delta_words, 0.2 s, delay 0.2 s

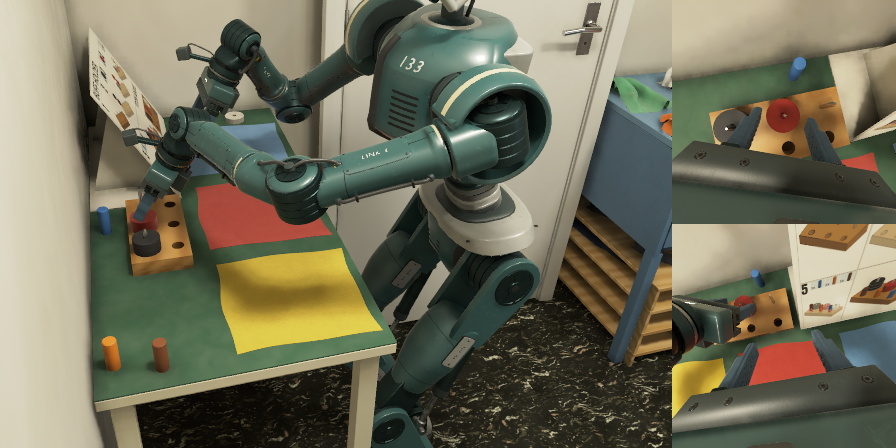R -265 618 1254, -47 87 -15, -30 0 95, 75. L -343 718 1123, -49 87 7, 13 0 99, 61. Base. Camera 1583, 2 55 83, 100 -4 0

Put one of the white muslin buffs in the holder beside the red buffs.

R right 0 L right 27 up 32 near 42 ccw 4 tipleft 1 B500500500
